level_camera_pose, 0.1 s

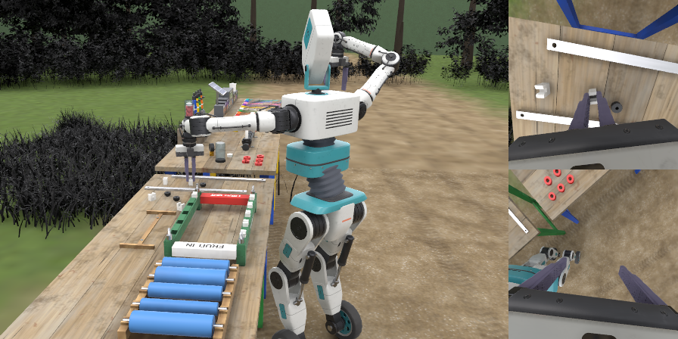R 431 294 2416, 0 100 0, 77 0 64, 128. L -296 690 2076, 0 100 0, 98 0 22, 17. Base. Camera 721, 0 29 96, 100 -1 0
R608573854500600500577500564128 L426672769500600500598500522017 B500500500

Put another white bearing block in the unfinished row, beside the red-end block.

L426672769500600500598500521000
